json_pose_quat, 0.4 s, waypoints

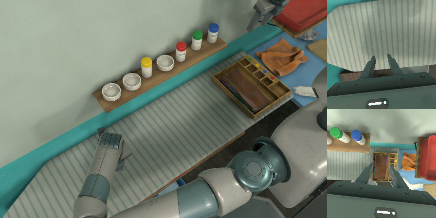R 579 -271 401, 26 -1 -97, -3 -100 0, 62. L 429 488 134, 10 2 -99, 11 -99 0, 45. Base. Camera -103 618 1312, 48 -31 -82, -53 -85 2
{"right": {"position": [0.579, -0.271, 0.401], "rotation": [0.001, 0.991, -0.013, 0.131], "gripper": 0.062}, "left": {"position": [0.429, 0.488, 0.134], "rotation": [0.005, -0.997, -0.055, -0.053], "gripper": 0.045}, "base": [0.000, 0.000, 0.000]}

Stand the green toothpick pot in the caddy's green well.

{"right": {"position": [0.579, -0.265, 0.402], "rotation": [0.005, 0.991, -0.012, 0.130]}, "left": {"position": [0.429, 0.493, 0.131], "rotation": [0.001, -0.997, -0.055, -0.053]}, "base": [0.003, 0.101, 0.072]}
